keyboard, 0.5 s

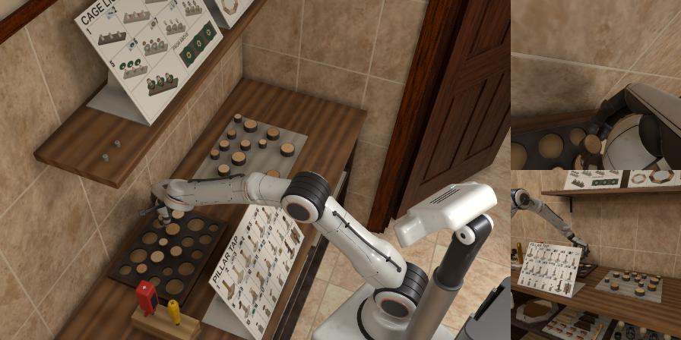R -297 1417 1076, -9 100 0, -39 -3 92, 30, tips 21 41 176, 33 92 178, 9 92 177, -14 60 80, -31 60 73. Base. Camera 1523, 1 74 67, 100 -1 0

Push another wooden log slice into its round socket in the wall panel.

> a78 f7 s95 e10 x14
